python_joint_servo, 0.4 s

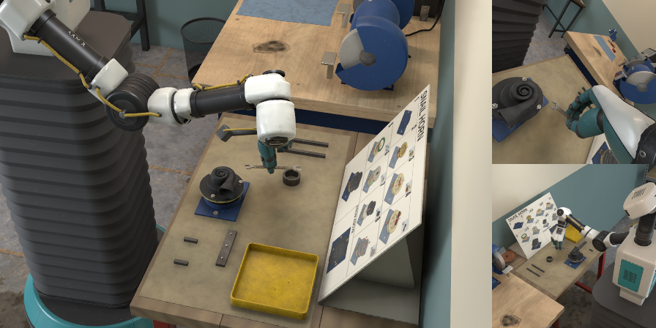R joints 45 8 65 46 -112 -94, 548 -195 94, 9 3 -100, -23 97 1, 3, tips 15 36 124, 24 54 126, 6 54 125, -10 43 56, -22 42 51. Torso joints 416. Base. Camera 683 -1252 1010, -13 75 -65, 98 17 0
arm.servo_j([0.784, 0.138, 1.137, 0.806, -1.948, -1.639])
arm.gripper.move(0.003)
arm.move_thumb(0.015, 0.036, 0.124)
arm.move_index(0.024, 0.054, 0.126)
arm.move_middle(0.006, 0.054, 0.125)
arm.move_ring(-0.010, 0.043, 0.056)
arm.move_little(-0.022, 0.042, 0.051)
torso.move(0.416)
base.move(0.000, 0.000, 0.000)

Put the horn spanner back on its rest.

arm.servo_j([0.531, 0.294, 1.564, 0.930, -1.803, -1.199])
arm.gripper.move(0.000)
arm.move_thumb(0.018, 0.047, 0.121)
arm.move_index(0.023, 0.048, 0.123)
arm.move_middle(0.006, 0.051, 0.123)
